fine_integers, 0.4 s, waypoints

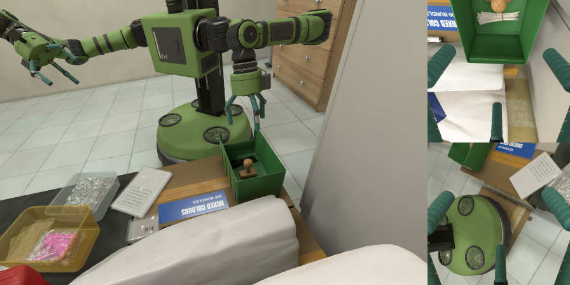R 493 -75 655, -13 76 -63, 99 14 -4, 102. L 295 439 503, 19 19 -96, -95 27 -13, 102. Camera 740 648 834, -62 -48 -62, -55 83 -10
49270,-7483,65504,-15678,-17613,-6971,10193,29489,43872,50333,-17524,22756,557,10199

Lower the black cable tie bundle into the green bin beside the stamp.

49269,-7485,65515,-15680,-17614,-6972,10197,29525,43878,50566,-17477,22748,550,10200
